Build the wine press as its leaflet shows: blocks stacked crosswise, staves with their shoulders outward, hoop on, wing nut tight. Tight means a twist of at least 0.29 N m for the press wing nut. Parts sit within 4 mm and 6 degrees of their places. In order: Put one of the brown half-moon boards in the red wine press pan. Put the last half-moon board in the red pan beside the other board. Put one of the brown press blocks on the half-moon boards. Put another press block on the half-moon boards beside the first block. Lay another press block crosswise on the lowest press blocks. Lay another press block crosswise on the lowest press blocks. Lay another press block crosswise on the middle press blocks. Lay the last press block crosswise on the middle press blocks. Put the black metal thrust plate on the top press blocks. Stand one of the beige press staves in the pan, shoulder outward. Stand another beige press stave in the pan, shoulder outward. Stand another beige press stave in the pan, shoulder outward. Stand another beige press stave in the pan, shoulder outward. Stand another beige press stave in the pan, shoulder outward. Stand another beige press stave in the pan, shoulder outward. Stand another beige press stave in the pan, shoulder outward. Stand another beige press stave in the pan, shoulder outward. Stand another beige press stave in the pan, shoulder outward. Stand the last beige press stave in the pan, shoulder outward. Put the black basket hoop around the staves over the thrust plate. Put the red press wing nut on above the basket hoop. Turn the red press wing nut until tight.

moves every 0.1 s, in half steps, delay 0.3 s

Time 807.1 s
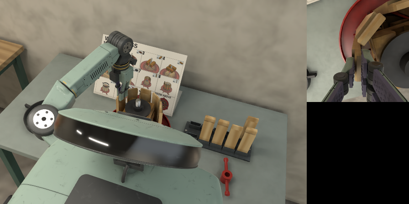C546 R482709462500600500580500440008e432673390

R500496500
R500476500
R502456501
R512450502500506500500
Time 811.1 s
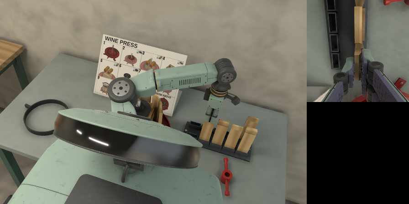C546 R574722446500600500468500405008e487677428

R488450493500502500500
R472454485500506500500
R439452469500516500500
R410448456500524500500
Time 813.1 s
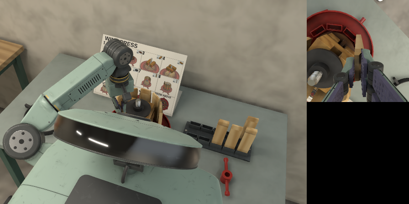C546 R482695430501600499407500464008e425667368

R502510542504524502500e515484518
hold
R500500504
hold
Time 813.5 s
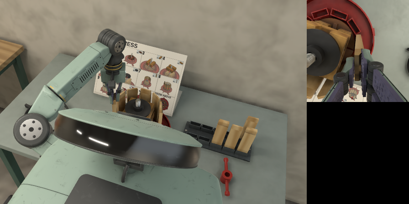C546 R477699448500600498400500499008e428668378

hold
hold
R500504500500502500500
R500510500
R501518498
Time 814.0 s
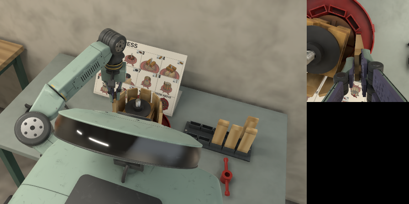C546 R477699449500600500400500501008e428667378

R501522498
R500530500
R500534500
R500532500
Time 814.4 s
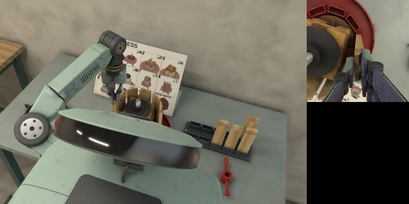C546 R477702448500600500400500502008e428668378

R500526500
R500516500
hold
R500502500
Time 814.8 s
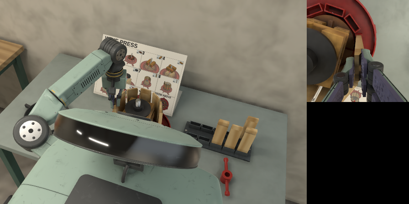C546 R477708448499600500400499502008e427671378

hold
R500502500500500500514
R500502500500500500513
hold
hold
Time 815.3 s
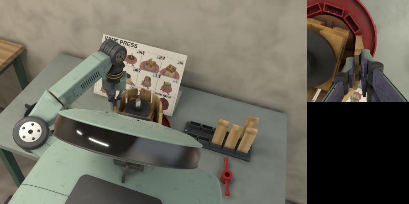C546 R477709448500600500400500502008e426672378

hold
hold
R500496500
R500476500
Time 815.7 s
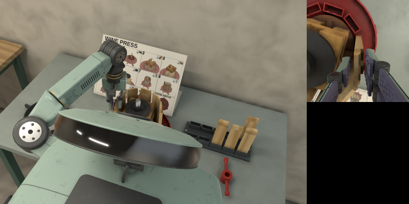C546 R477710448500600500400500502021e426672378

R503454499
R514444499500494500500
R533448498500484500500
R571450495500468500500e534468534
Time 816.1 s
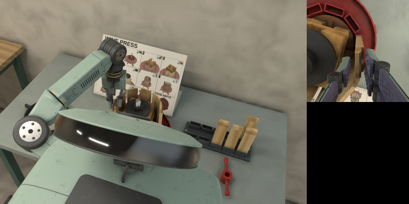C546 R477706448500600500400500502021e426672378

R607452492500454500506e546472557
R632470492500448500500e557470563
R639490492500446500500e564480571
R642508491498448499500e567482569
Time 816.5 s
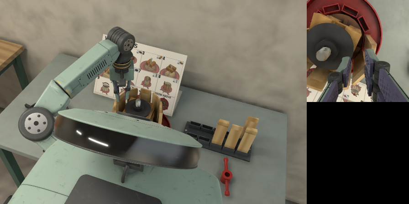C546 R487695448500600500401500486021e431665381

R637520491498450499500e569478561
R638528489500452500500e575490566
R638532489501454498500e580512575
R640536490501456498500e589518576
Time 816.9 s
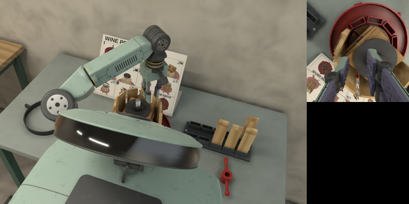C546 R515694446499600499413499451027e443660395

R636536490501458498500e594520570
R639536487501458498500e604520564
R639538487501460498500e609510551
R637540491501464498500e613522548
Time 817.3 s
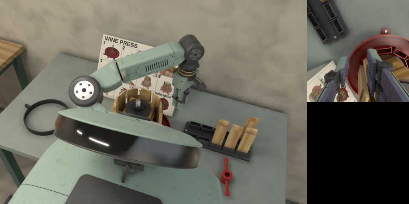C546 R544700444499600499433498426027e460660410

R635538491501466498500e614528542
R613534493501470498500e598520526
R584526496503478499500e576508512
R542512498503488499500
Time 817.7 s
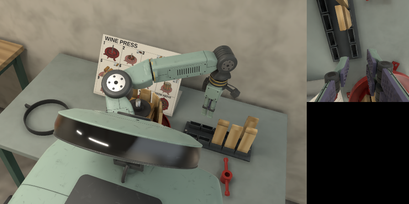C546 R572708442499600499455499411027e483663422

R516506500
hold
hold
hold
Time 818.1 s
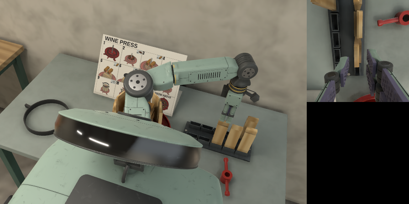C546 R587712441499600499468499405027e500666426

hold
R499518502
R499538502
R499548502
R500540500
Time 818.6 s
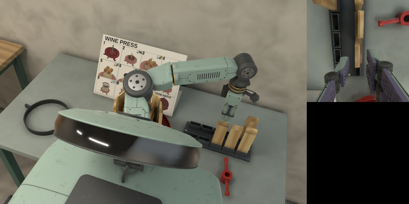C546 R587712441500600500468500405027e500666426

R500526500
R498514499500500500473
hold
hold
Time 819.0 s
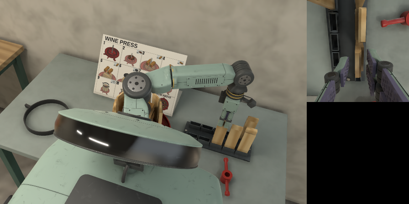C546 R587721441499600500468499405027e499669427

hold
hold
hold
hold
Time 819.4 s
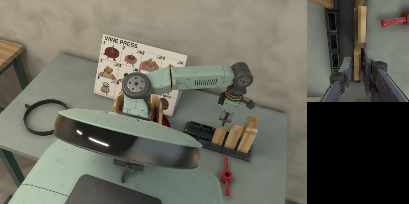C546 R587722441499600500468499405012e498670427

hold
R500496500
R500478500
R500458500
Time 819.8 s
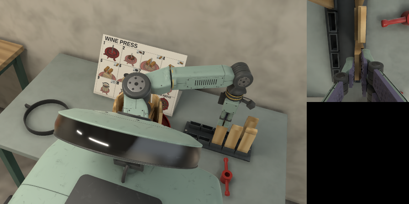C546 R587722441499600500468499405008e498670427

R492452498500502500500
R478458495500504500500
R444460485500508500500
R412460477500512500500
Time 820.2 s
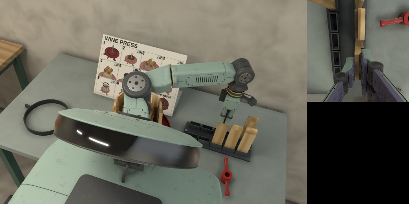C546 R587717441500600500468500405008e499668427

R388460471498516499500
R379462468498518499500
R376466469497518501500
R374468468499518502500
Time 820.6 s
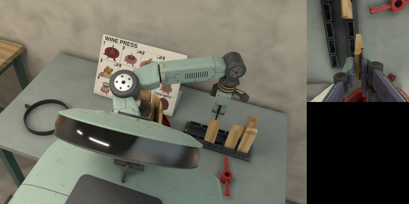C546 R574708438500600500462500408008e489665424

R377472467498518504500
R376474469498520504500
R373476469497520501500e398508428
R369478472497520501500e396502411
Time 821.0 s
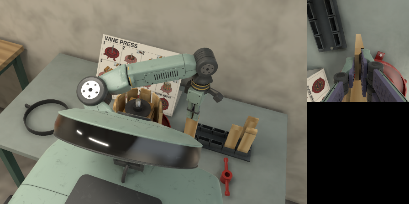C546 R549701431501600501450501413008e465665416

R370482475499520502500e404496397
R373488478499522502500e413502393
R369494490499522502500e421502386
R372500505499522502500e439490382
